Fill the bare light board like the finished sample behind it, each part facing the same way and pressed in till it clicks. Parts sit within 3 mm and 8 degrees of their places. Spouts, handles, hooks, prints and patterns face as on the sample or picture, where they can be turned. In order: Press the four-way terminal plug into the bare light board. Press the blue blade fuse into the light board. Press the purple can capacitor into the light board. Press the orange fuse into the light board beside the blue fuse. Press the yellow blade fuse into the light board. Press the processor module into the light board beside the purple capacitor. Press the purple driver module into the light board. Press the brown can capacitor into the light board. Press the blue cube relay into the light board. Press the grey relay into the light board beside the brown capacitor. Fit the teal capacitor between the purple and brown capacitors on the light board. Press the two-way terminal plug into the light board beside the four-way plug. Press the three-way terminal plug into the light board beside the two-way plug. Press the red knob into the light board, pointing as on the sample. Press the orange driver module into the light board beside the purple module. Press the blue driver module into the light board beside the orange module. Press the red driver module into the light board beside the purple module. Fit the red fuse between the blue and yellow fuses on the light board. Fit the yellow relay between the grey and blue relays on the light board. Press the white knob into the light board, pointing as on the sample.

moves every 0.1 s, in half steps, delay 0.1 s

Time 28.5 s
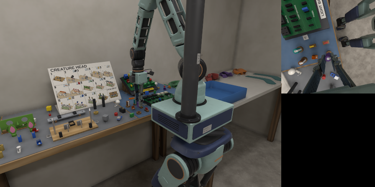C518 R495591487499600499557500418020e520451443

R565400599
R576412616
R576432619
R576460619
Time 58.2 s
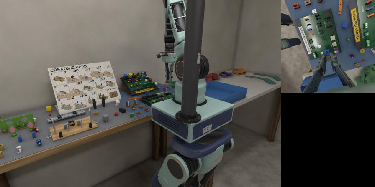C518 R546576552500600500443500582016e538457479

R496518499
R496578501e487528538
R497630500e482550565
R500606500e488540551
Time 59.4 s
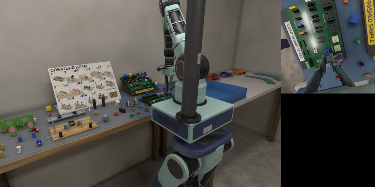C518 R546599552499600500443499582016e536466491

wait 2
R499514499
R499500499
R499496499
hold
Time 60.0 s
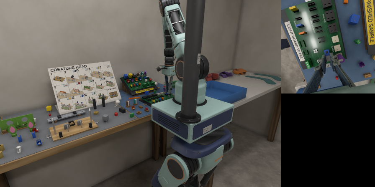C518 R546599552500600500443500582016e536466490

hold
R499496499500500500513
hold
hold
hold
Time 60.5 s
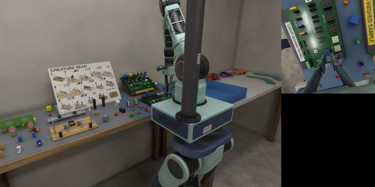C518 R546598552499600500443499582026e536466490

R501494501
R500480500
R500456500
R500430500
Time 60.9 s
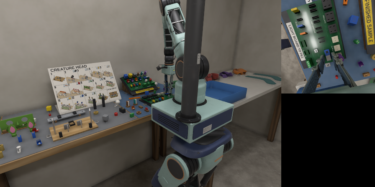C518 R546596552500600500443499582029e536465489

R500412500
R500406500e504470455
R500418503e502478465
R500442506
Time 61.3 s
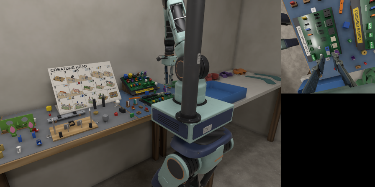C518 R546579552500600501443499582029e538458480

R500470525497494500500
R496494557500488500500
R495520590500484500500
R495546613500480500500
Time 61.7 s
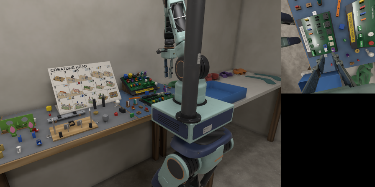C518 R545570558500600500439499579029e538459481

R495566619500478500500
R495576619501478499500
R497578598503484500500
R497578564503490500500e499578557
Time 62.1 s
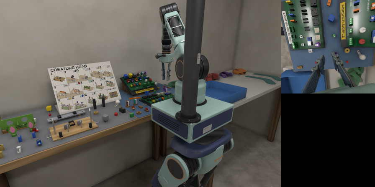C518 R544582582500600499428501569029e538478502

R499564534503494500500
R498540513
R500520503
R500508500
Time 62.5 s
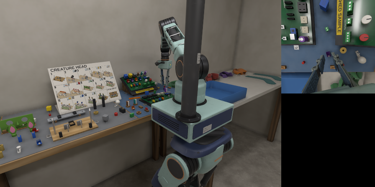C518 R544596592500600499424501565029e538491512

hold
hold
hold
hold
R500506500
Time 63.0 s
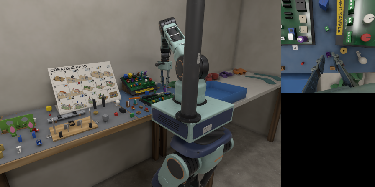C518 R544597592500600500424500565029e538491512

R501514501
R501526501
R501532501
R500528500
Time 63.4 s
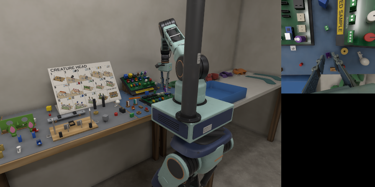C518 R544601592500600500424500565029e538492512

R500518500
hold
hold
hold
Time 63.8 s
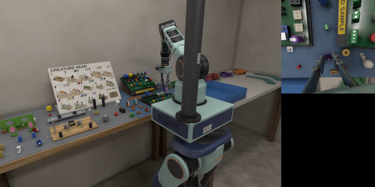C518 R544604592500600500424500565029e538494513

R500500500500500500471
hold
hold
hold
hold
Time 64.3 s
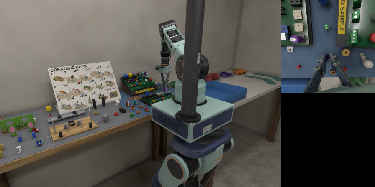C518 R544604592500600500424500565015e538494513

hold
hold
hold
R499498499
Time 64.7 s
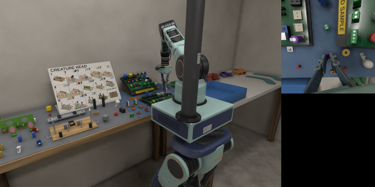C518 R544604592500600500424500565014e538494513

R497484494500504500500
R493464484500512500500
R485434464500530500500
R474416444500546500500
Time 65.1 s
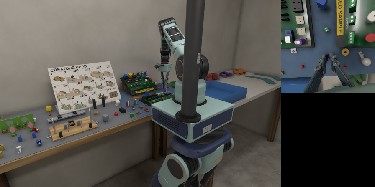C518 R543599589500600500429500570014e537491512

R467426431500558500500e459426434
R466454424500564500500
R463480422497568500500
R465494420497568500500
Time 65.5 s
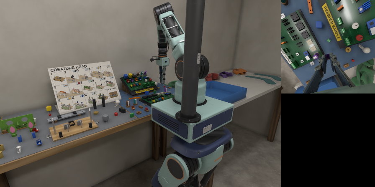C518 R536585574500600502467498594014e530475498

R465500423497564500500
R465500423499566501500
R465500423499566501500e466474444
R465502420497568500500
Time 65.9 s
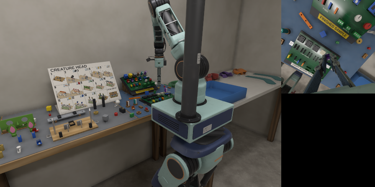C518 R528585557500600501516499599014e523466486

R465500423499566499500
R465502423500566500500
R465508426499564501500
R467518431497560500500
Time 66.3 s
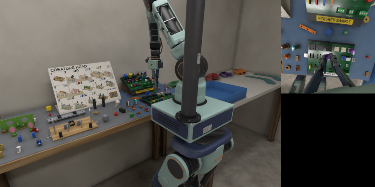C518 R521585540500600501561499579014e517461472

R477534450497544500500
R485544467499528501500
R493538484500514500500e479514507
R499524496500504500500e484512507
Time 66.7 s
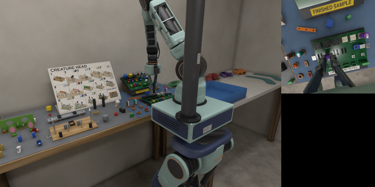C518 R516593530500600500581500558014e513461467

R499510499
hold
hold
hold
hold
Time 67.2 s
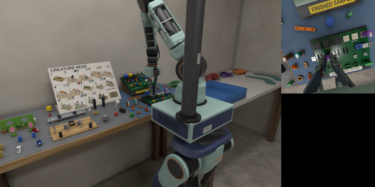C518 R516595530500600500582500558014e510462468

R500504503
R501508504499502501500
R501512504
R501514501
R500516500
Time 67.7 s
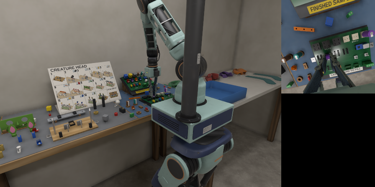C518 R517596531500600499582501557014e510464470

R501518499
R501524499
R500530500
R500534500
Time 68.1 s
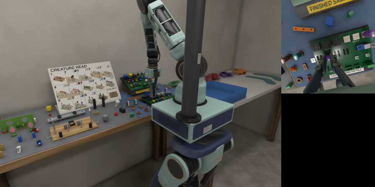C518 R517597531499600500582501557014e510464471

R499536501
hold
hold
R499514501
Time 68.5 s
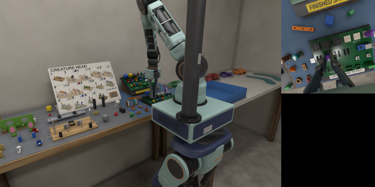C518 R517599530499600500582501557014e510465472

R499500501
R499498501
hold
hold
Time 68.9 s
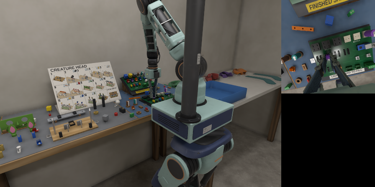C518 R517599530500600499582501557014e510464471

R500498503500500500522
hold
hold
hold
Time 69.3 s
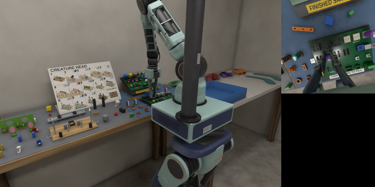C518 R517598531500600500582501557026e510464471

R500500497
hold
R500492500
R500476500
